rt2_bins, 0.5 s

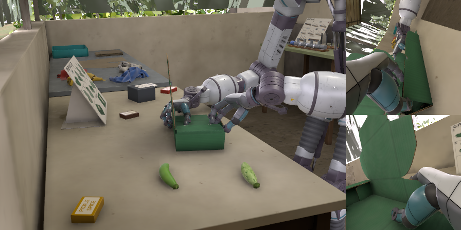R 618 -258 796, 34 77 -54, 91 -13 39, 43, tips 36 35 151, 29 103 155, 6 94 155. L 619 17 859, 54 -32 -78, 23 95 -23, 41, tips 24 -29 153, 30 -94 154, 5 -86 148. Base. Camera 1410 1058 1285, -48 -83 -28, -86 51 -3

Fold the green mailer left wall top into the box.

0 129 126 131 129 129 127 139 128 128 128 128 128 128 128 128 128 129 127 131 131 98 149 192 128 125 128 128 129 128 128 129 128 128 128 128
